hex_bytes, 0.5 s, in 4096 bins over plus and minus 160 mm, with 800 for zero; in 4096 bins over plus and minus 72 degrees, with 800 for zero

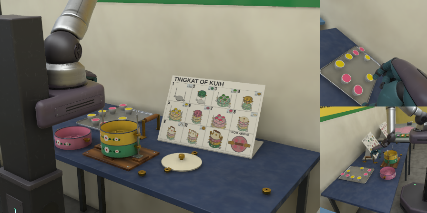R -333 454 1673, 6 97 22, 47 -22 86, 36, tips 15 11 125, 15 81 125, 6 44 74, -10 40 66, -21 39 59. Base. Camera 659, 0 30 95, 100 1 0

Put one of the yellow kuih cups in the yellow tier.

69AD45BB28F686DB05BAC8028527FF8047AA7FE8008067F38018097F28037F97F2800800800
